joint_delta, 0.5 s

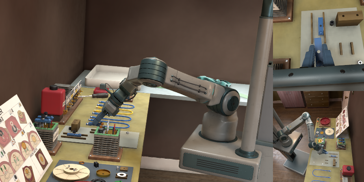R joints -55 69 -74 122 121 65 82, 611 49 909, 59 20 -78, 31 -95 0, 16. Torso joints 542. Base. Camera -164 1778 1533, 31 -92 -24, -94 -34 8

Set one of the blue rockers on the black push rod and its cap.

R307416394578398435611495 B500500500
